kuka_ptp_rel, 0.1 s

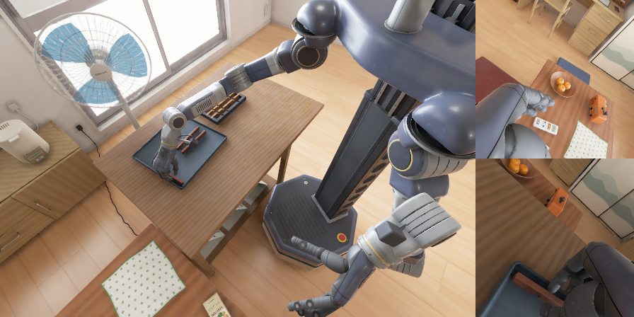R joints 42 55 -74 63 65 -52 -23, 616 -209 28, -1 0 -100, 82 57 -1, 5, tips 15 32 124, 16 61 125, 7 44 74, -10 40 66, -21 39 59. L joints 77 31 -38 141 43 -103 91, 404 300 306, 67 -55 -50, -46 -84 31, 96, tips 15 12 123, 21 -106 124, 4 -106 125, -13 -107 122, -28 -104 102. Torso joints 538. Base. Camera 514 338 815, -17 -54 -82, -93 37 -5

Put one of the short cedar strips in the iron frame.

R: PTP_REL {A1 -0.10, A2 0.00, A3 0.03, A4 -0.17, A5 0.04, A6 0.06, A7 -0.08}
R: GRIP(5.7)
